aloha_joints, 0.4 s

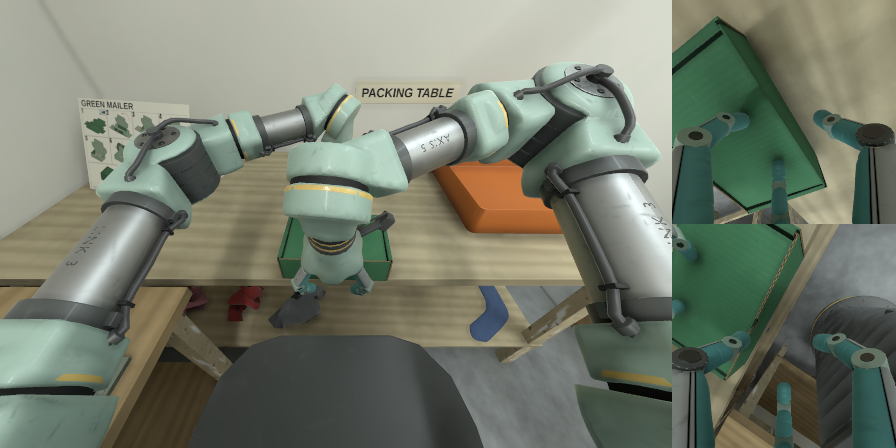R joints 111 10 -88 129 -119 109 85, 348 4 113, 27 -1 -96, -96 3 -27, 77, tips 0 -50 147, 38 23 147, -39 22 147. L joints 100 7 -90 69 -120 116 22, 560 -2 90, 0 0 -100, 100 -3 0, 79, tips 0 45 146, 39 -30 147, -38 -31 147. Torso joints 194. Base. Head 0 42. Camera 109 0 456, 74 0 -67, 0 -100 0
[1.742, 0.117, -1.568, 1.201, -2.099, 2.026, 0.384, 0.56, 0.000, 0.045, 0.146, 0.039, -0.030, 0.147, -0.038, -0.031, 0.147, 1.941, 0.182, -1.533, 2.245, -2.074, 1.900, 1.480, 0.54, 0.000, -0.050, 0.147, 0.038, 0.023, 0.147, -0.039, 0.022, 0.147, 0.194, 0.000, 0.000, 0.000, -0.001, 0.735]

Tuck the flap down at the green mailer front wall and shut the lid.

[1.723, 0.120, -1.570, 1.213, -2.105, 2.011, 0.399, 0.56, 0.000, 0.045, 0.146, 0.040, -0.029, 0.147, -0.039, -0.027, 0.148, 1.944, 0.183, -1.524, 2.238, -2.056, 1.904, 1.469, 0.52, 0.000, -0.045, 0.147, 0.038, 0.023, 0.147, -0.038, 0.023, 0.147, 0.193, 0.000, 0.000, 0.000, 0.002, 0.735]
